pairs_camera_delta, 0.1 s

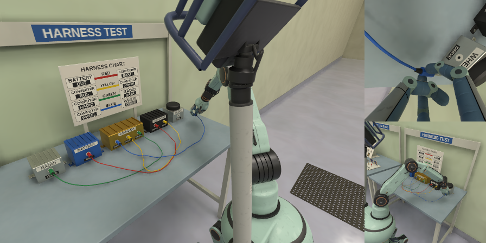R 87 -48 1306, -36 62 69, -64 -71 30, 19, tips 0 28 101, 12 2 142, -12 0 142. Base. Camera 638, 2 -89 -46

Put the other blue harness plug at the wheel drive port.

position x=-17 y=-8 z=+5 rotation rx=+0.1 ry=-3.5 rz=-1.9 grip=-15 index index_x=-21 index_y=-2 index_z=-12 middle middle_x=+20 middle_y=-1 middle_z=-12 | base forward=+0 left=+0 turn_left=+0.0
